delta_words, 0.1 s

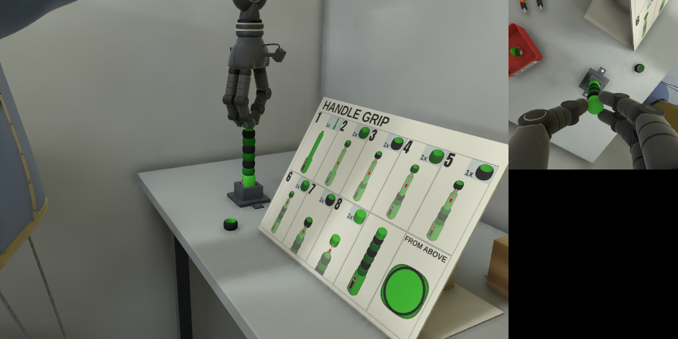R -10 229 1052, 0 100 0, -57 0 -82, 14, tips 0 -19 176, 15 17 178, -15 18 177. Camera 431, 0 32 95, 100 0 0

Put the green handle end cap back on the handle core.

R down 1 near 1 cw 21 close 14t500523489i500481492m500482492
